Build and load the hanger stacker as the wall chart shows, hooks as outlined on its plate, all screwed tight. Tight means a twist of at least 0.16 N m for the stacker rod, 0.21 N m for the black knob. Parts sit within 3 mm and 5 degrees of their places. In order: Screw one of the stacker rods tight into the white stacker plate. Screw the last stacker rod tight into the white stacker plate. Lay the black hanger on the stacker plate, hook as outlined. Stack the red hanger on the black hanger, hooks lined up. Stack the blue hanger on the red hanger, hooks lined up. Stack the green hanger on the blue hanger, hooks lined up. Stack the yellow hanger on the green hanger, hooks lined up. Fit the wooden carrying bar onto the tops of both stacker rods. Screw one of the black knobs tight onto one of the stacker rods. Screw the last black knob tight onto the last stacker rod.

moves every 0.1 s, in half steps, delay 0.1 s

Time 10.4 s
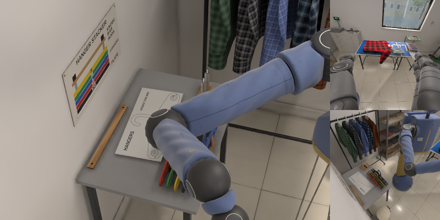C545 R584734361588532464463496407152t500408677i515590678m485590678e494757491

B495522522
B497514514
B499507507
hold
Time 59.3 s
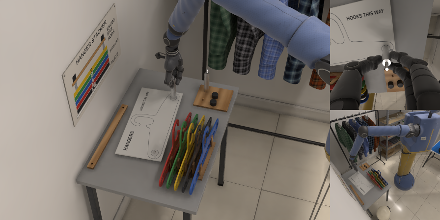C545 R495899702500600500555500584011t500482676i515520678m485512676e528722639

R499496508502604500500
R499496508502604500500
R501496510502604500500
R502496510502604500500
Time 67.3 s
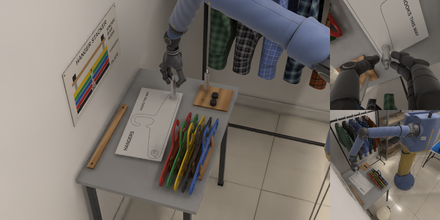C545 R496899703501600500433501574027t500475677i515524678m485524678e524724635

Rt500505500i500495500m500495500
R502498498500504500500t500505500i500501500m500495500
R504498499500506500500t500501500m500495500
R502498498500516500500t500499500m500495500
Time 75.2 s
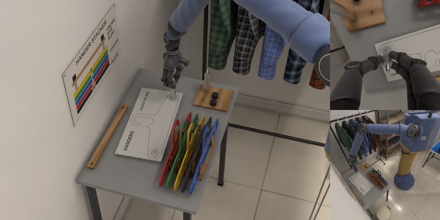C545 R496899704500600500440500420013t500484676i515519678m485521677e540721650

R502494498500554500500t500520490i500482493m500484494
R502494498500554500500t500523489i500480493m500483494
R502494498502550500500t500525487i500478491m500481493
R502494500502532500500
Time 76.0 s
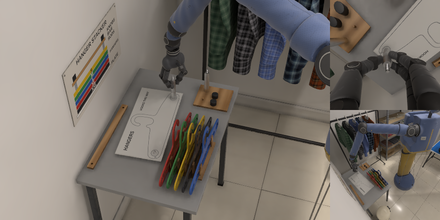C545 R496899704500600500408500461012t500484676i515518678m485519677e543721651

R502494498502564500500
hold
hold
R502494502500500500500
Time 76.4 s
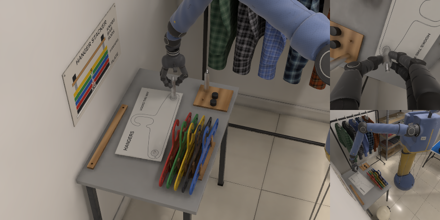C545 R496899703500600500400500496012t500484676i515518678m485519677e544721653

hold
hold
R502494500500526500500
R502494500500546500500
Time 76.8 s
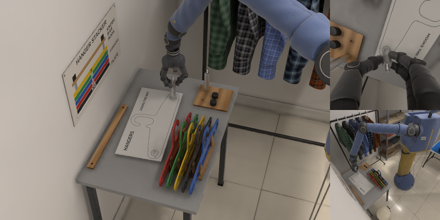C545 R496899703500600500400500498012t500484676i515517678m485519677e544721653

R502494500502534500500
hold
R502494502500504498500
hold
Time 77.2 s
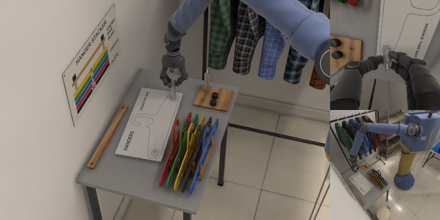C545 R496899703500600500402500518012t500484676i515517678m485519677e546721654

hold
R502494500502524500500
R502494500502544500500
R502494500500534500500
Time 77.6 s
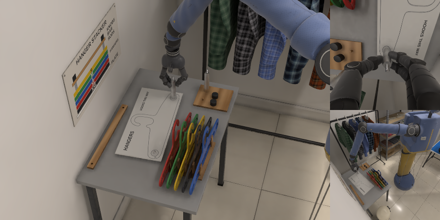C545 R496899703500600500404500529012t500484676i515517677m485519677e546721654

R502494502500516500500
hold
Ri500481492
R502496498500500500500
hold
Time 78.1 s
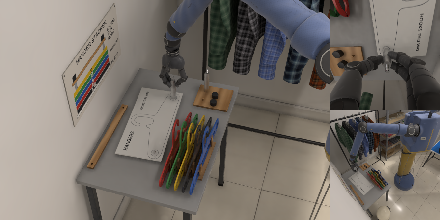C545 R496899703500600500408500539011t500484676i515516677m485520677e547722654

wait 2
Rt500522489i500483493m500484494
R502494500t500509496i500493498m500493498
R504494503t500499500i500501500m500501500
Rt500498500i500502500m500502500
R504494503t500498500i500503500m500503500
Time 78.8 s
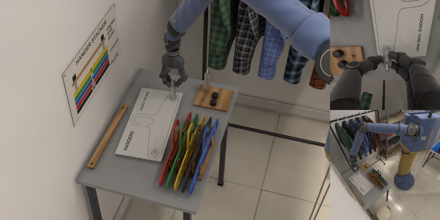C545 R496899703500600500408500539015t500482676i515518678m485521678e547721654

Rt500497500i500503500m500504500
Rt500488500i500510500m500510500
Rt500485500i500515499m500511500
Rt500489500m500506500
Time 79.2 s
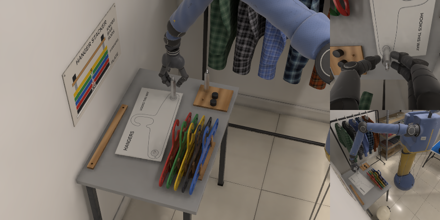C545 R496899703500600500408500539030t500474676i515525678m485528678e547721654

Ri500505500
hold
hold
R502494498
R502472498
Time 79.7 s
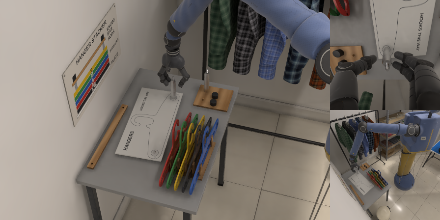C545 R496899703500600500408500539044t500466676i515533678m485532678e547721654

R502444498502500500500
R508418503509490505500
R511408506518474513500
R520420513528454516500
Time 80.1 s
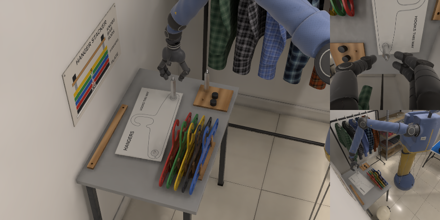C545 R496887704497600505406496534044t500466676i515533678m485532678e551712655

R526448518536436515500
R533470521537428509500
R539478522535424499500
R550488519532422489500
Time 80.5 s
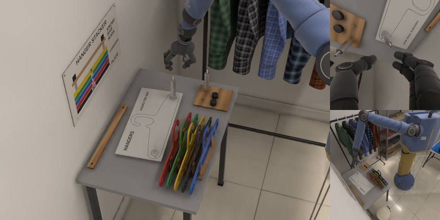C545 R502876708481595524402484485044t500466676i515533678m485532678e555696653

R560494515529420482500
R567502510524422477500
R572506509519422470500
R572508507511422465500
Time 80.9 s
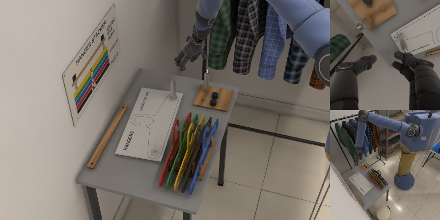C545 R514876712478593531427505432044t500466676i515533678m485532678e551692649

R570508506503422464500
R562504505495424465500
R558498504487424466500
R549494507478430470500
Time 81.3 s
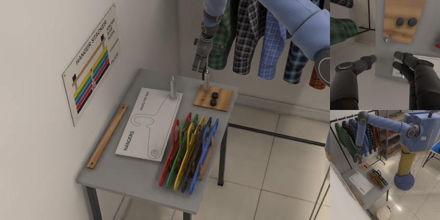C545 R528878713487597521480519404044t500466676i515533678m485532678e544695645

R542496506472438474500
R526512504476458482500
R512526502485480490500
R506524499493492495500
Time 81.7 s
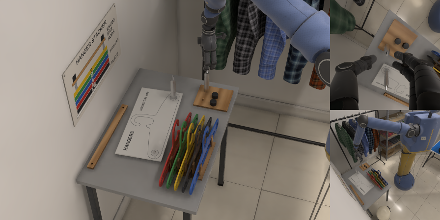C545 R536880714499600502520502402044t500466676i515533678m485532678e541702645

R502508498
hold
R503496496
hold
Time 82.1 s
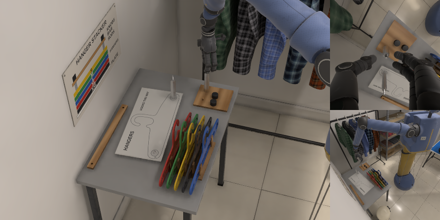C545 R536883714500600500522500403044t500466676i515533678m485532678e540706646

hold
hold
hold
R500498498
hold
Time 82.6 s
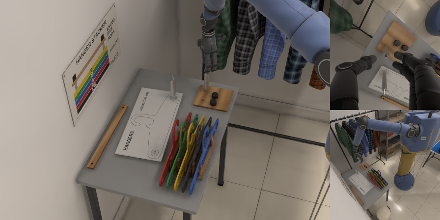C545 R536883714500600500522500402044t500466676i515533678m485532678e540706646

hold
R497518495
R495540495
R497552495
R500546498
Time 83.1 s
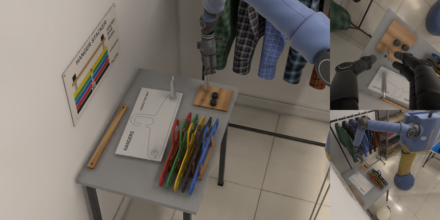C545 R536887714500600500522500402044t500466676i515533678m485532678e540710646

R503540496
R503534496
R500518498
R502506498
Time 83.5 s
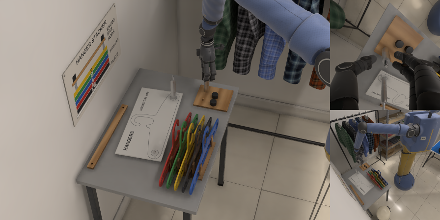C545 R535897714500600500522500402044t500466676i515533678m485532678e539718648

hold
hold
hold
Rt500505500i500496500m500496500
hold
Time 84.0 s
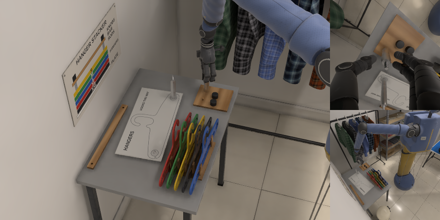C545 R535898714500600500522500402044t500467676i515533678m485532678e538720648

Ri500496500m500496500
Rt500504500i500496500m500496500
Rt500504500i500496500m500496500
Rt500504500i500496500m500496500
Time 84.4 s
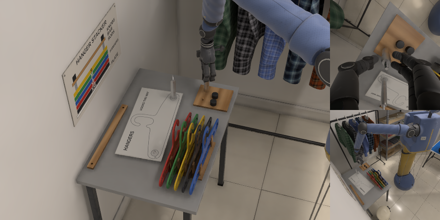C545 R535898714500600500522500402032t500473676i515528678m485527678e538720648

Rt500504500i500496500m500496500
Rt500504500i500496500m500496500
Rt500504500i500496500m500496500
Rt500504500i500496500m500496500
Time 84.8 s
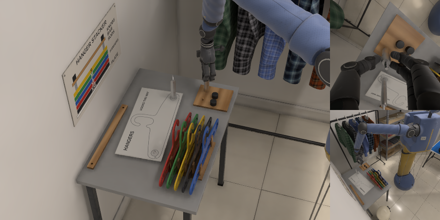C545 R535898714500600500522500402022t500478676i515523678m485522678e538720648

Rt500504500i500496500m500496500
Rt500499500i500496500m500496500
Ri500501500m500496500
Rt500499500m500496500
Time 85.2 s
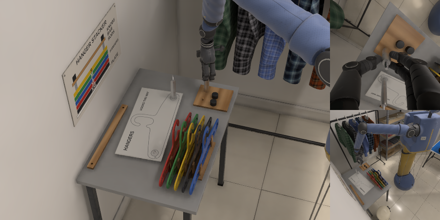C545 R535898714500600500522500402017t500479677i515520678m485517678e538720648

Rm500496500
Ri500499500m500501500
Rt500508497i500493498m500495498
Rt500513495i500489497m500492497
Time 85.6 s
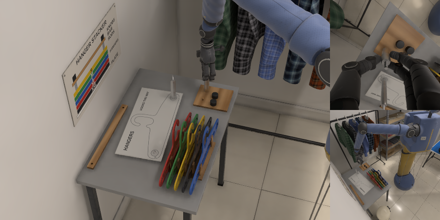C545 R535898714500600500522500402017t500479677i515521678m485515678e538720648

R500488498t500513495m500491497
R500468498t500514494i500488496m500490496
R501448494500496500500t500517493i500485494m500489495
R498432486500488502500t500519491i500483493m500487494
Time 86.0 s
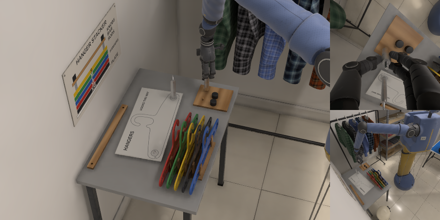C545 R535894714500600500522500403012t500482676i515520678m485512677e539717648

R491434468501468504500t500521490i500481492m500486493
R480454442503440505500t500523489i500479492m500484493
R471474423503420505500i500479491
R466482418504412503500t500523489i500478491
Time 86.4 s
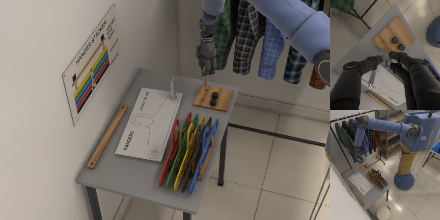C545 R532883705497600502552503415010t500483675i515519678m485511676e538704643

R459486419506412503500
R457490421506412503500
R453496422504412503500
R446500425504412501500
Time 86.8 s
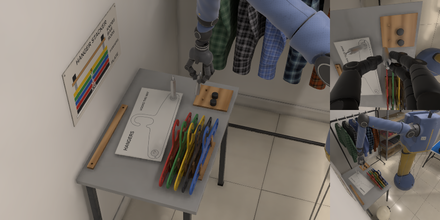C545 R523882688494600503593507465010t500483675i515519678m485511676e534696636

R438506428504414499500
R434510428504414499500
R432512429504414499500
R428514429504412499500
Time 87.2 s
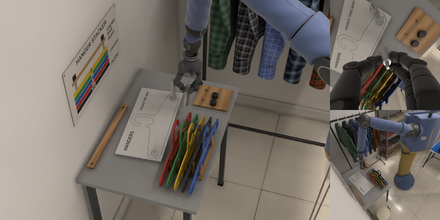C545 R509884672493600502596506529010t500483675i515519678m485511676e528694630

R429514431504412499500
R430514429505412497500
R434512430503414496500e466524471
R436508426503414496500
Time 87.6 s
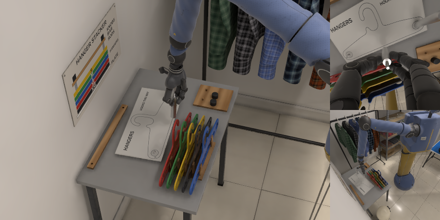C545 R494888656494600501558503581010t500483675i515519678m485511676e522696624

R443504423502414498500
R447500419500412498500i500477490m500486494
R457494419501412496500
R462488416503412496500e455506433
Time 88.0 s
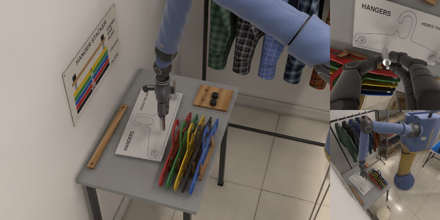C545 R481890640497600500497500600010t500483675i515519678m485511676e515698615

R468482412502414498500e455500423
R473480409500414498500e457496419
R479484420498422498500e462502426
R489496438498440498500e468514443
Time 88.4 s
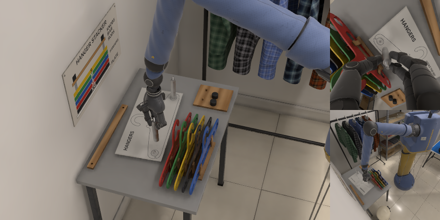C545 R474887621499600500438499578010t500483675i515519678m485511676e506696597

R496512461500462498500e478526470
R499524482500482500500e486538498
R501524496498494502500
R504510501
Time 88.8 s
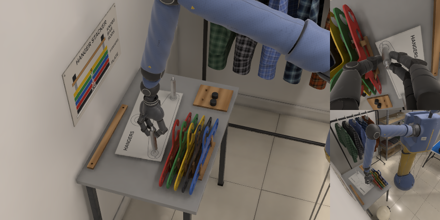C545 R473891613500600500420500560010t500483675i515519678m485511676e501698588

R502498498500500500500
hold
hold
R504496501
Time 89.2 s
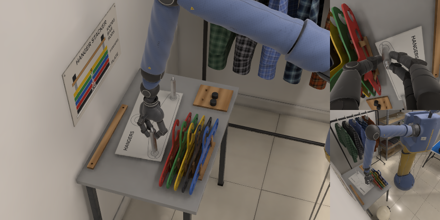C545 R473892613500600500420500560010t500483675i515519678m485511676e501700589

Ri500476489m500487494
hold
hold
R506496501
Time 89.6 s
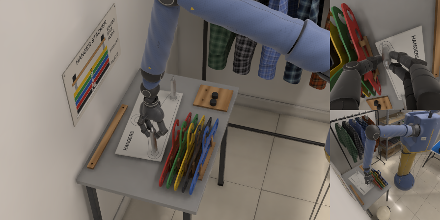C545 R473892613500600500420500560010t500483675i515519677m485511676e501700589

hold
R504494501
hold
hold
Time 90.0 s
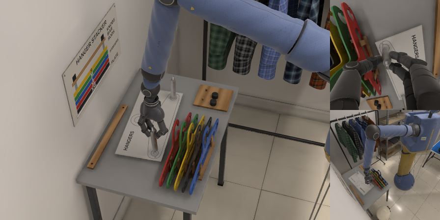C545 R473892613500600500420500560010t500483675i515519677m485511676e501700589

R500506502
R499514504
R501510504
hold
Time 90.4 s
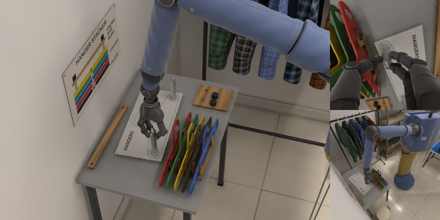C545 R473895614501600500420500560010t500483675i515519677m485511676e500702590

hold
Rm500488495
hold
R502496500
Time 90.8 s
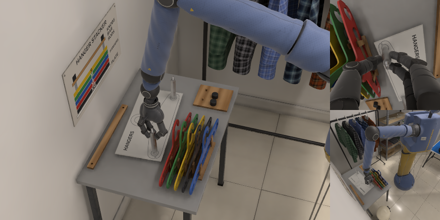C545 R473895614500600500420500560010t500483675i515519677m485511676e500702590

hold
R500496498
hold
R502496498
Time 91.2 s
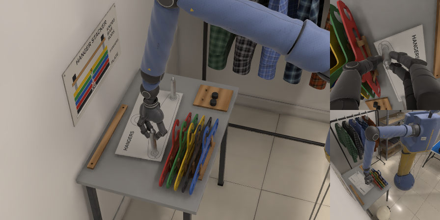C545 R473895614500600500420500560010t500483675i515519677m485511676e500702590

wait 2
R504498501
R504502501
R502506498
R502508498
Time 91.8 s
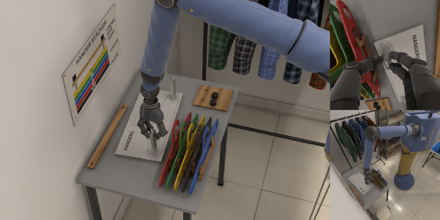C545 R473895614500600500420500560010t500483675i515519677m485511676e500703590

R504508501
R504506501
R502504500
R500494500
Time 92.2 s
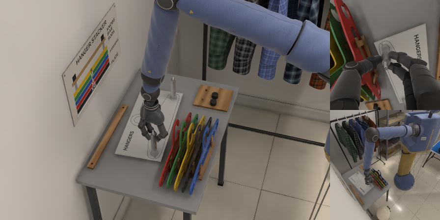C545 R473898614501600500420500560010t500482675i515518677m485510676e500705591

R500494500
hold
Rm500490496
hold
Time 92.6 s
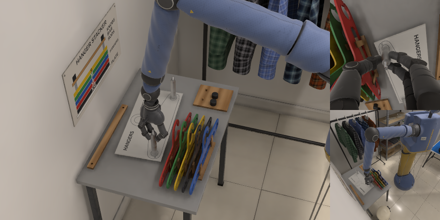C545 R473898614501600500420500560010t500482675i515518677m485510676e500705591

hold
R498496498500526502500t500522490i500478490m500491496
R496496497500558502500t500519492i500480492m500493498
R496496497500584500500t500517493i500482493m500495499
R496496497500600500500t500516494i500483493m500496499
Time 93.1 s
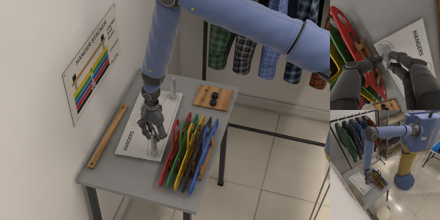C545 R473898614500600500434500575010t500481676i515518677m485510676e502704596

R495496495502608500500t500515494i500484493m500497499e532518569
R494498497502612502500t500514494
R492498497502612502500m500498499
R492498499502610500500t500514495i500485494e533530564
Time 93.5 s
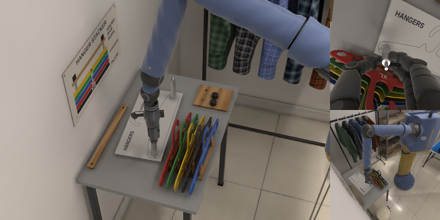C545 R473897613500600500504500600011t500481676i515518677m485510677e509705610

R492498499502610500500e532530557
R494498501502610502500t500513495e532532555
R494498501502610502500
R495498503502608500500t500512495m500496499
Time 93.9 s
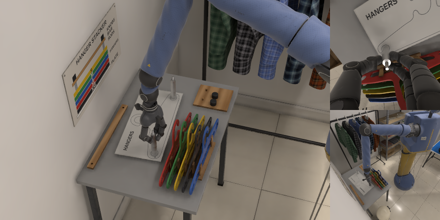C545 R472897613501600500575499566011t500482676i515519677m485512677e516709622

R497498504500606500500
R499498504500606500500
R499498504502606500500e518532529
R502500502502604500500
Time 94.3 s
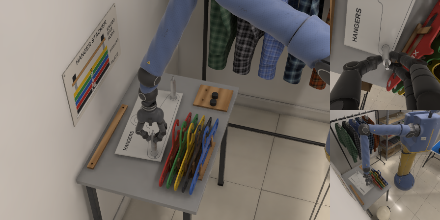C545 R471897613501600499600499493011t500482676i515520677m485512677e522714630

R504498503502602500500
R504498503502600500500
R506500501502600500500
R506500501500600500500
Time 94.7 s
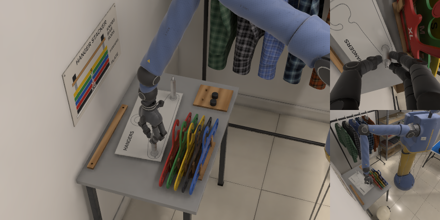C545 R471897614501600500567499426011t500482676i515520677m485511677e525716635

R506500499500600500500
R506500499500598500500
R507500497500600500500
R507500495500602500500
